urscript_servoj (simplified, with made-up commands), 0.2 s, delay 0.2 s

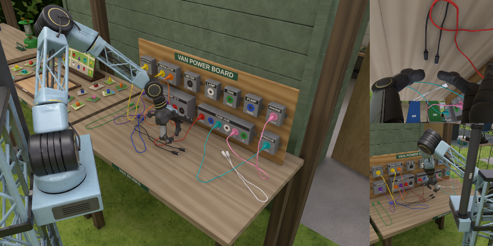R joints -87 52 -60 122 -126 -30 132, 557 303 91, 30 -18 -94, 73 67 10, 26, tips 0 -26 158, 30 125 157, 0 23 160, -30 125 157. Torso joints 534. Base. Camera 178 -888 985, 29 79 -54, 94 -34 1
servoj([-1.5205, 0.9159, -1.0468, 2.1233, -2.1935, -0.5208, 2.3123])
rq_move(211)
set_thumb([0.000, -0.026, 0.158])
set_index([0.030, 0.125, 0.157])
set_middle([0.000, 0.023, 0.160])
set_ring([-0.030, 0.125, 0.157])
set_torso([0.534])
set_base([0.000, 0.000, 0.0000])

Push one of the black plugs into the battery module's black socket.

servoj([-1.4464, 0.9471, -0.9458, 2.1259, -2.1050, -0.4344, 2.2466])
rq_move(210)
set_middle([0.000, 0.024, 0.160])
set_ring([-0.030, 0.124, 0.157])
set_base([0.000, 0.000, -0.0005])
